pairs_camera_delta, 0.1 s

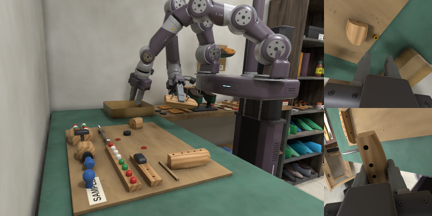R 75 -25 925, 8 84 -54, -34 53 77, 38. L -126 -37 984, -29 84 45, -77 -49 42, 30. Base. Camera 298, 3 -98 -19

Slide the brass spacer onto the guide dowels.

R: position x=+0 y=+0 z=+0 grip=-9 | L: position x=-6 y=+13 z=+11 rotation rx=-7.3 ry=+16.1 rz=+7.4 | base forward=+0 left=+0 turn_left=+0.0
